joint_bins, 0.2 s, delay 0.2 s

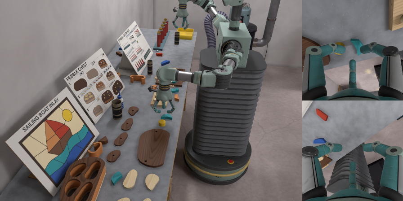R joints 129 68 -100 117 -116 136 -15, 360 -359 225, 0 0 -100, -97 -26 0, 55, tips 0 -35 137, 31 18 137, -31 18 137. L joints 110 78 -111 90 -120 108 -108, 424 540 57, 0 -1 -100, 8 -100 1, 39, tips 0 27 133, 23 -13 133, -24 -14 133. Torso joints 329. Base. Camera 347 1820 981, 10 -83 -55, -99 -11 0

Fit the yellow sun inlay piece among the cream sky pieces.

128 128 128 128 128 128 128 99 128 128 128 128 128 128 128 128 128 125 128 128 122 130 125 123 70 128 128 128 128 128 128 128 128 128 128 128 128 128
